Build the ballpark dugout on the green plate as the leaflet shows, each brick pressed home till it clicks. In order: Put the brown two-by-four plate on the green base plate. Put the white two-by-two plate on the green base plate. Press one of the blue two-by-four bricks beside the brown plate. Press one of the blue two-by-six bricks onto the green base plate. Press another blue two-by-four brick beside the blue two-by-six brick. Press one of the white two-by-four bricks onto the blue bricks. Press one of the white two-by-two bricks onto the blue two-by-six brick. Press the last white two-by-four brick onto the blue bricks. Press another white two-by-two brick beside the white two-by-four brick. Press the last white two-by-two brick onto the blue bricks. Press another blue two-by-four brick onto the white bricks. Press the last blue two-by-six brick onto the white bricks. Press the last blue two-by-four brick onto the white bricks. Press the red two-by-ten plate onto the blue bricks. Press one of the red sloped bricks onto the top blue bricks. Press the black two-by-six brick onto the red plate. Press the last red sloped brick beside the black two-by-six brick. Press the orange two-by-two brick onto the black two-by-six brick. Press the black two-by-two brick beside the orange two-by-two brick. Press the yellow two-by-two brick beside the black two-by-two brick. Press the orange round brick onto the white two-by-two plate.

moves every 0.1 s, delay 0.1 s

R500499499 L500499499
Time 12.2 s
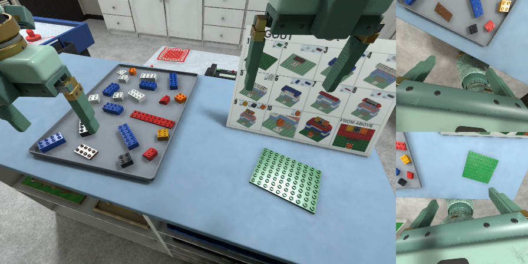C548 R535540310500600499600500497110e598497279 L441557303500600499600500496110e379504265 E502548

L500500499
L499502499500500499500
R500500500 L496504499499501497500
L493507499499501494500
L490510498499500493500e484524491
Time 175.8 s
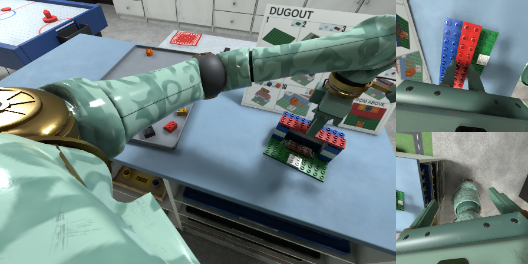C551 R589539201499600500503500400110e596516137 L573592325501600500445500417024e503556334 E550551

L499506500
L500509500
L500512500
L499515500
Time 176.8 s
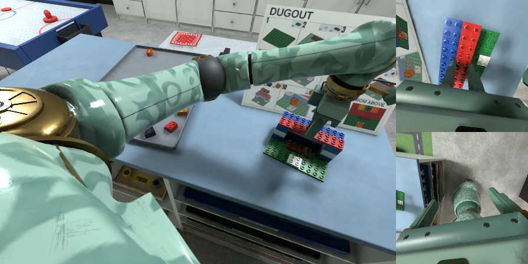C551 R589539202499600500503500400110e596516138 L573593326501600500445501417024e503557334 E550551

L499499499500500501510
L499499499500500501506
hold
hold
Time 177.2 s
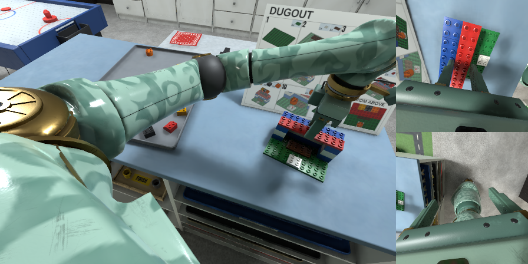C551 R589539201499600500503500400110e596516138 L573593325500600500445500417034e503556334 E550551

hold
hold
L500499500
L498493501
L494488503
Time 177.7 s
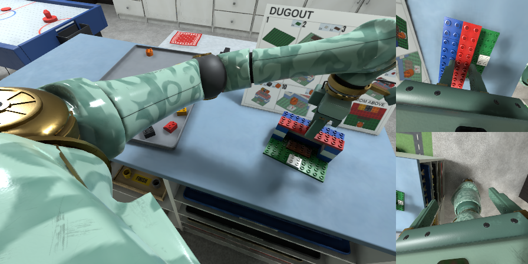C551 R589539201499600500503500400110e596516137 L573592325500600500445500417030e503556334 E550551

L486488507500499500500
L476491513500498500515
L465494521500498500500e467500521
L456496527499498500500e458502523
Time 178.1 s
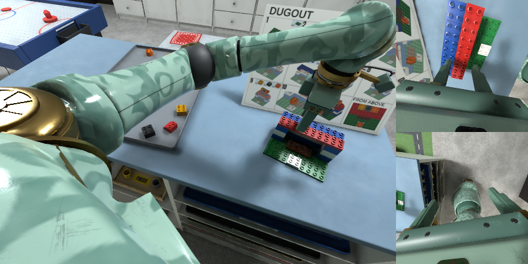C551 R589539201499600500503500400110e596516137 L565588330500600501446501416045e498553339 E550551

L449497532499498501500e450500522
L446497536500497501500e446498519
L445500539500497501500e446500514
L446504540500497501500e447503509
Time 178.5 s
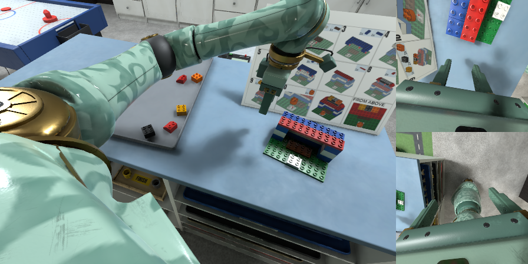C551 R589539201499600500503500400110e596516137 L543586344501600500450501414045e477553348 E550551

L448508542500497501500e449506504
L448512543500497501500e452507500
L449515544500497501500e457507497
L451516545500497500500
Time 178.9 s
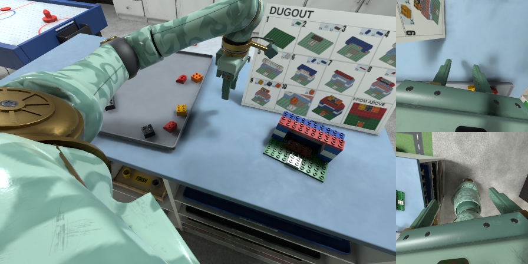C551 R589539201499600500503500400110e596516137 L520591363500600500453500412045e454555350 E550551

L453516546500497500500
L454514547501497501500
L456511547501497501500
L459507546501497500500
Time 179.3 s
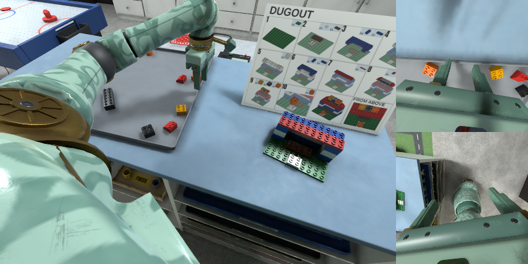C551 R589539201499600500503500400110e596516137 L500597384500600499457499410045e440557348 E550551

L466504540501497500500
L473502532
L482503522
L490504513501499500500
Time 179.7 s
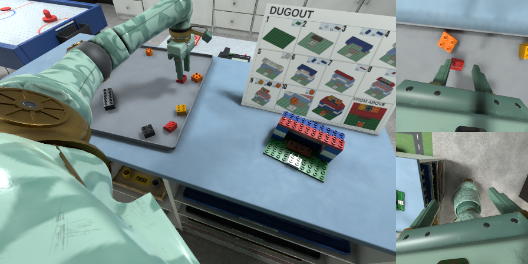C551 R589539201499600500503500400110e596516137 L485599400500600499460500408045e437556347 E550551

L496503506
hold
hold
hold
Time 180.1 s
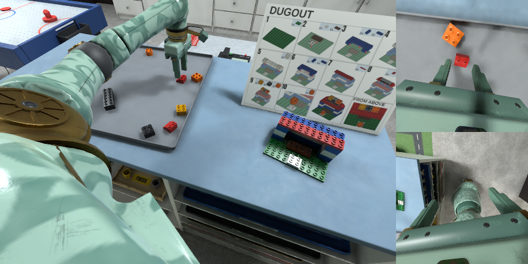C551 R589539201499600500503500400110e596516137 L484601402500600500461500408045e438557347 E550551

hold
hold
L500499499
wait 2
L500500500
L501501500
L501506500
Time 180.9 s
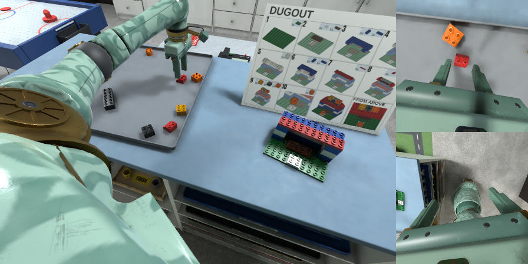C551 R589539201499600500503500400110e596516137 L484601402500600500461500408045e438557347 E550551

L501512500500501500500e505509498
L501512500e505509498
L500508500
L500504500
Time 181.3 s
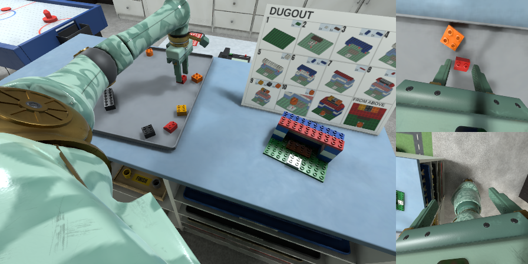C551 R589539202499600500503500400110e596516137 L485605403500600500460500408045e440560347 E550551

L500501500500500500460
L500500500500500500460
L500500500500500500462
hold
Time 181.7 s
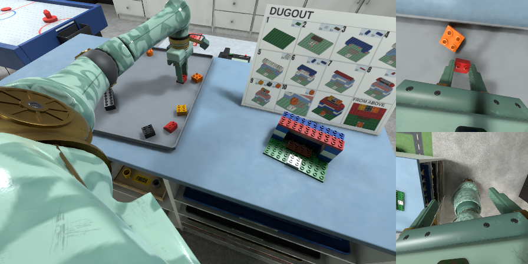C551 R589539202499600500503500400110e596516137 L485607403500600500460500408030e440560347 E550551

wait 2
L500498499
L501493496500502500500
L503487493500506500500
L508485486500512500500
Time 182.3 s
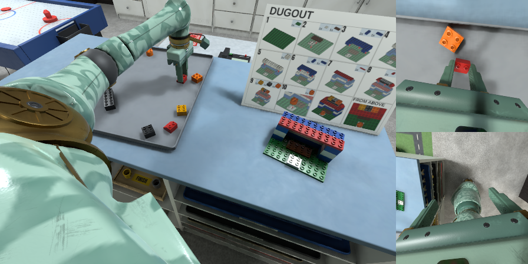C551 R589539202499600500503500400110e596516137 L485605402500600500459500409030e439560347 E550551

L513487479500517500500
L518491472500523500500
L523495467499528500500
L526496465499531501500
